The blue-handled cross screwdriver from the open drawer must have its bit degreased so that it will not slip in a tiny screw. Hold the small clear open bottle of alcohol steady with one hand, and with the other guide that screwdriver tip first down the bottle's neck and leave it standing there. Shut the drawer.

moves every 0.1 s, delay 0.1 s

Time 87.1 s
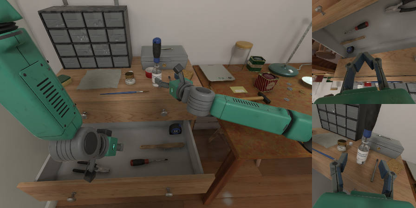C541 R509581382458516589591501542094e609575300 L462620317516587546401512510000e437489292

R501496496 L486534458489490503500
L487533458489491503500
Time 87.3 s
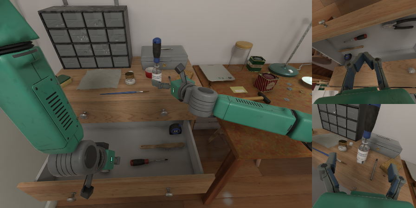C541 R510580381458516589591501542116e610574300 L459628308510591540401511502000e440495295

L487534462490492503500e505534517
L488535468491493503500e496538519
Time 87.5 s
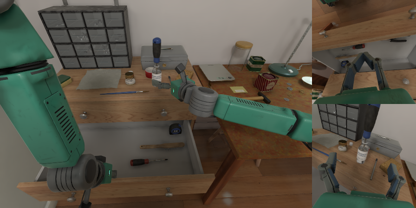C541 R510580381458516589591501542116e610574300 L456635300506594534400508495000e442502299

L491538478493494502500
L494539489496496501500
